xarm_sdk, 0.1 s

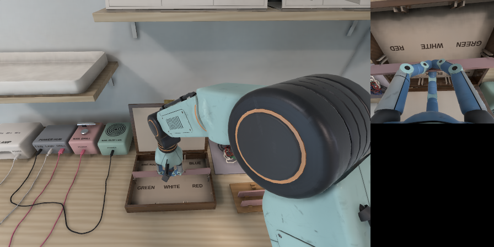R 461 197 852, 6 -2 -100, 63 77 2, 0, tips 0 -7 145, 6 1 145, -9 6 147. Base. Head -8 39. Camera 68 198 1407, 76 -11 -64, -14 -99 0
arm.set_servo_cartesian([461.2, 196.6, 851.6, 178.8, 3.2, 140.6])
arm.set_gripper_position(0)
arm.move_thumb(0.0, -7.1, 145.3)
arm.move_index(5.7, 1.1, 145.1)
arm.move_middle(-9.1, 5.8, 146.8)
base.move(0.0, 0.0, 0.0)
head.move(-7.9, 39.5)

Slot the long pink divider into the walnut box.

arm.set_servo_cartesian([461.0, 196.4, 847.9, 179.0, 3.4, 140.6])
arm.set_gripper_position(179)
arm.move_thumb(0.0, 16.0, 129.4)
arm.move_index(-23.4, -13.7, 120.0)
arm.move_middle(23.1, -13.0, 118.5)
base.move(0.1, 0.0, 0.0)
head.move(-7.9, 39.4)
